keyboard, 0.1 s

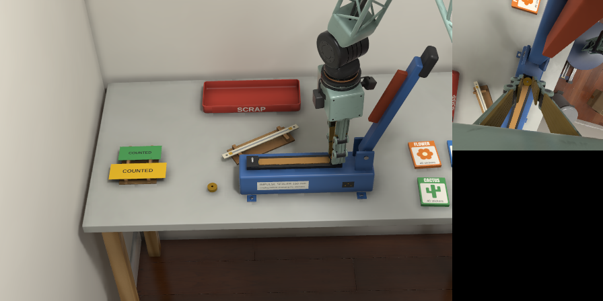R 203 1371 1298, 1 100 0, 16 0 -99, 25. Base. Camera 1486, -4 72 69, 100 5 0

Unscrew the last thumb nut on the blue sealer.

> d1 s1 q9 x9
